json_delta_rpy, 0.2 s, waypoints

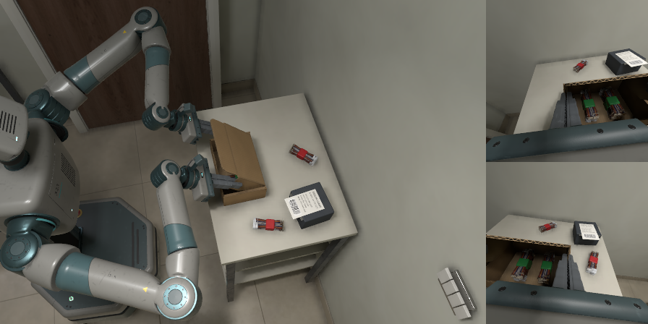R 660 -52 136, 81 8 -59, 9 -100 -1, 2. L 639 155 137, 81 9 -59, 12 -99 1, 2. Base. Camera 571 -599 1296, 9 47 -88, 99 -13 3

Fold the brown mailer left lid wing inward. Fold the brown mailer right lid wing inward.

{"right": {"position": {"x": 0.0, "y": 1.1, "z": -0.1}, "rotation": {"roll": 0.1, "pitch": -0.1, "yaw": 0.1}, "grip": 0.12}, "left": {"position": {"x": -0.4, "y": -1.2, "z": -0.3}, "rotation": {"roll": 0.0, "pitch": 0.1, "yaw": -0.2}, "grip": 0.00}, "base": {"forward": 0.0, "left": 0.1, "turn_left": 0.0}}
